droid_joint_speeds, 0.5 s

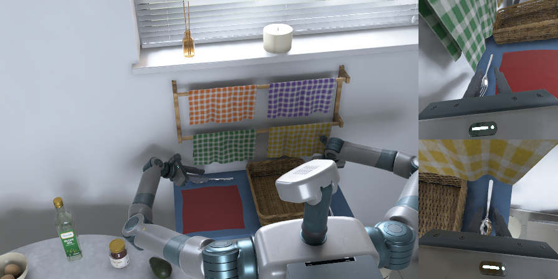R joints 82 43 -91 95 63 -69 56, 747 -268 29, 42 0 -91, 0 -100 0, 30. L joints 59 39 -50 62 111 -63 -75, 801 243 56, 33 -78 -53, -94 -29 -15, 35. Torso joints 613. Base. Camera -752 311 1364, 81 -5 -58, -10 -99 -5

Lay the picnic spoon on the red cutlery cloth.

[-0.03, -0.01, 0.00, -0.01, -0.02, 0.02, 0.00, 0.76, 0.00, 0.00, 0.00, 0.00, 0.00, 0.00, 0.00, 0.73, 0.000, 0.000, 0.000, 0.000]
